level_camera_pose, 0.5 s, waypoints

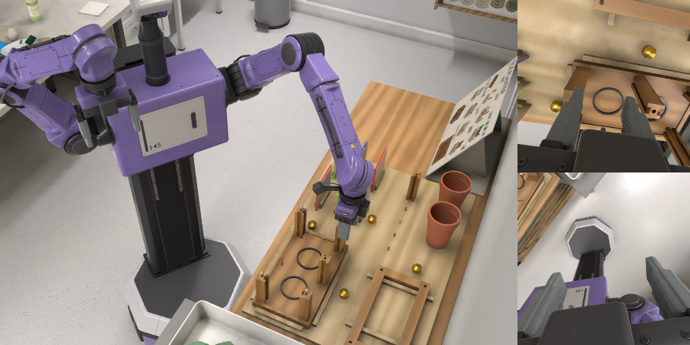R -324 854 957, 0 100 0, -89 0 -45, 94. L 218 1263 1020, 0 100 -1, -45 -1 -89, 46. Base. Camera 1454, -1 72 70, 100 1 0
R419713489500600500411500455094 L555816505500600499455499411046 B500500500

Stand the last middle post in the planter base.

L593817547500600500455500411046
